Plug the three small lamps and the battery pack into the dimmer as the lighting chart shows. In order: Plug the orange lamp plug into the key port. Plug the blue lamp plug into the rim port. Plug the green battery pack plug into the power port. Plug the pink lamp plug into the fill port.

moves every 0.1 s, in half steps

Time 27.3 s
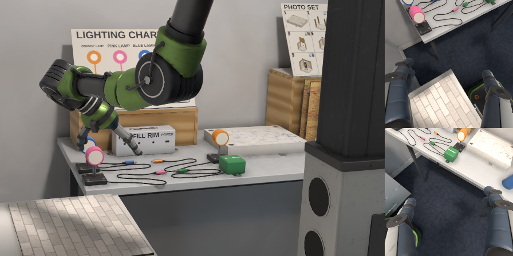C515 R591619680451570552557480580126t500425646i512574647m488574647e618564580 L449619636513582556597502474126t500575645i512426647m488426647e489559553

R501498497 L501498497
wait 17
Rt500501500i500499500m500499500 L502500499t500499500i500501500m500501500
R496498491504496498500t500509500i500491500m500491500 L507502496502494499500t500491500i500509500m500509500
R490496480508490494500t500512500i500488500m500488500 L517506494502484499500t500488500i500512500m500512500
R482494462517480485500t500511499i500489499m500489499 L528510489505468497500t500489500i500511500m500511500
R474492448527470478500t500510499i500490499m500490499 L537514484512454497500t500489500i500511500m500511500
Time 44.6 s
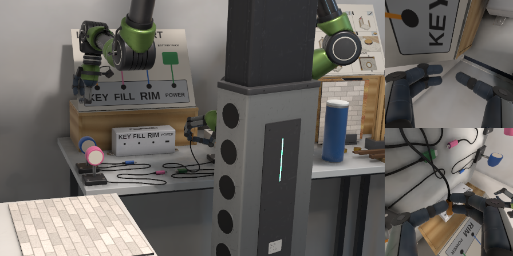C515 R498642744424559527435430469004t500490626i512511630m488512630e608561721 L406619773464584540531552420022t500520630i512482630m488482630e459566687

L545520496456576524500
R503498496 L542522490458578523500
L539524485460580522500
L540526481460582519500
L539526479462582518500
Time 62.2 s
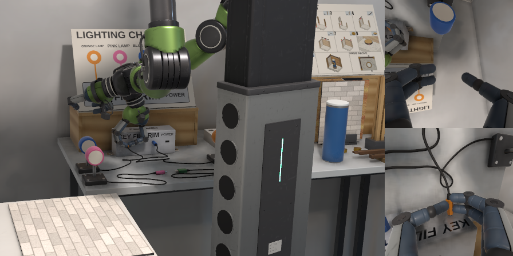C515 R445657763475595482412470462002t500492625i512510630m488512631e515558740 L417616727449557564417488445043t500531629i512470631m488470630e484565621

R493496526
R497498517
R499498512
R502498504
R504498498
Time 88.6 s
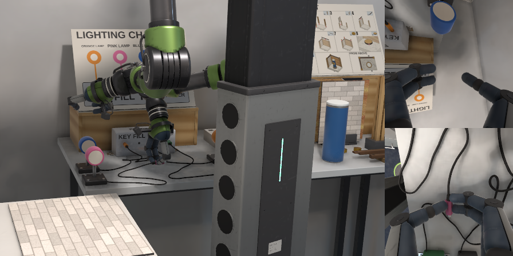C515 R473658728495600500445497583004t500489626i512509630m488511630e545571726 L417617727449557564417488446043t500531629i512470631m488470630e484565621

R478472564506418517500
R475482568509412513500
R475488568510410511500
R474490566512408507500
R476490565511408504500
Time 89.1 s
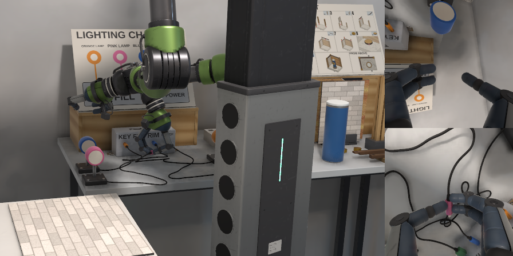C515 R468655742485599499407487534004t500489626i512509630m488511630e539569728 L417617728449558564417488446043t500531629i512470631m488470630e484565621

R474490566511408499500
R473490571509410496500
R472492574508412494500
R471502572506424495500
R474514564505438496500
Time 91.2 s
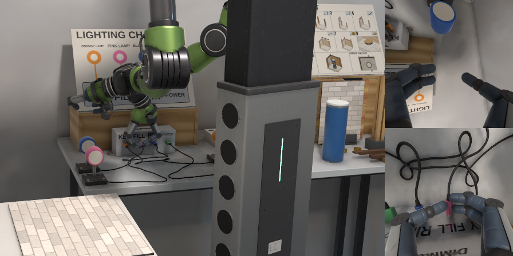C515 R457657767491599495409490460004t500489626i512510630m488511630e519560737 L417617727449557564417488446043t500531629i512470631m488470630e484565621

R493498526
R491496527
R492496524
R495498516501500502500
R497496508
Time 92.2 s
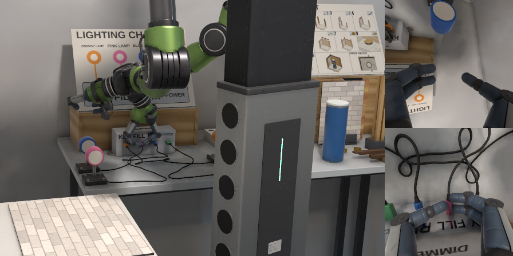C515 R457657768491599495409490460004t500490626i512510630m488511631e518560738 L417617728449558564417488446043t500531629i512470631m488470630e484565621

hold
Rt500514491i500486492m500485491
Rt500509495i500491495m500490494
Rt500500501i500501499m500499498
Rt500493503i500507500m500506499
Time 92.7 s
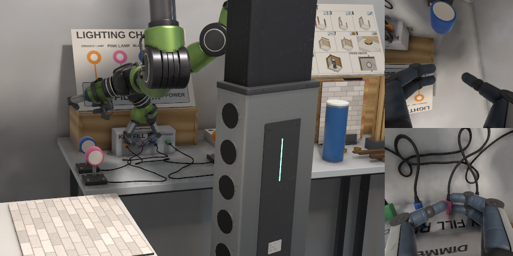C515 R457657768490599495409489460005t500489626i512510630m488511631e519560738 L417617728449558564417488446043t500531629i512470631m488470630e484565621

Rt500492503i500508500m500507499
Rt500492503m500506500
Rt500496502m500503501
Rt500499500i500501500
R502498499
R503492496t500501500m500499500
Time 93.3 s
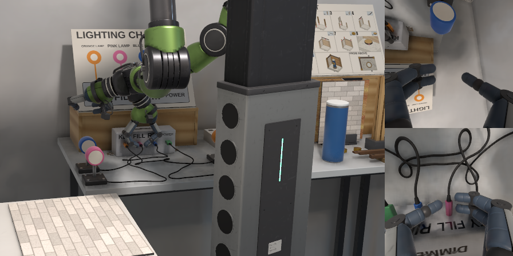C515 R457657768491599495409489460020t500481629i512518630m488518631e519560738 L417617727449558564417488446043t500531629i512470631m488470630e484565621

R505484493
R508472489501500502500
R513462485502500504500t500496500i500504500m500504500
R522452480505498506500t500488500i500512500m500512500
R533444477507498510500
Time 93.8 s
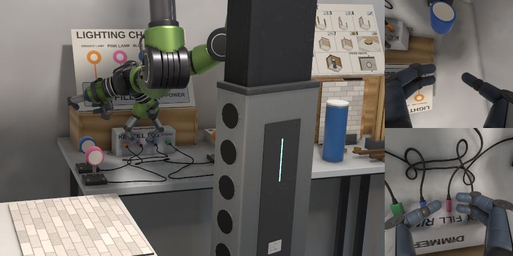C515 R458651765489599496409488460028t500477630i512522631m488522631e526564734 L417617728449558564417488446043t500531629i512470631m488470630e484565621

R546440475511496513500m500508500
R557436475512496516500
R566434472514496520500
R572430469518496523500
R580424468520494528500
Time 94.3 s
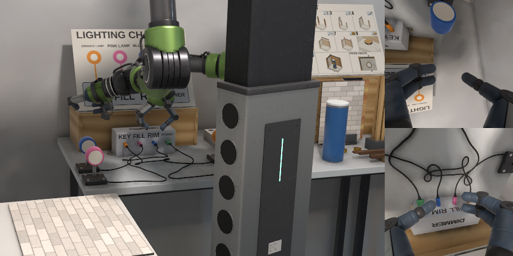C515 R469638760477597505412482456043t500469630i512530631m488529631e549571726 L417617728449558564417488446043t500531629i512470631m488470630e484565621

R588418466524492531500
R598412463527492533500
R605408464533492535500
R611404463535492534500
R615404466536490533500
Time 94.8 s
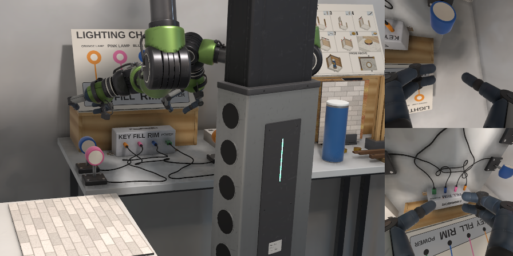C515 R489620753455587522420472447043t500469630i512530631m488530631e585570719 L417617727449557564417488446043t500531629i512470631m488470630e484565621

R621408474535490530500
R617424489534492528500
R575478521532492524500
R521538552530494521500
R471586568528494517500
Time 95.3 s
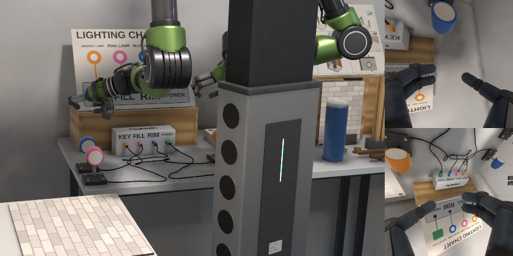C515 R507608753439571537428472436043t500469630i512530631m488530631e614557723 L418616727449557564417487446043t500531629i512470631m488470630e484565621

R443604566525496515500
R436602556519496511500
R441588549515496508500
R458566536
R472546525506498504500
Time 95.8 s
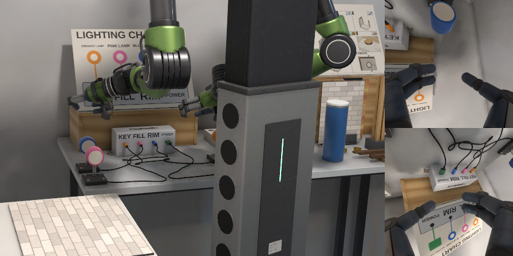C515 R496628766432558545433476430043t500469630i512530631m488530631e602563715 L417617727449558564417488446043t500531629i512470631m488470630e484565621

R485526514
hold
hold
hold
hold
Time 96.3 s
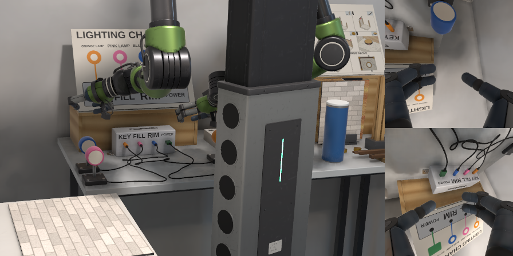C515 R494631768431557545434476429043t500469630i512530631m488530631e599565715 L417617728449557564417487446043t500531629i512470631m488470630e484565621

hold
hold
hold
hold
hold
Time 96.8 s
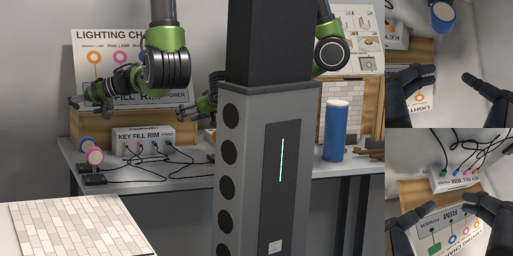C515 R494631768431557545434476429043t500469630i512530631m488530631e599565715 L417617728449557564417487446043t500531629i512470631m488470630e484565621

done
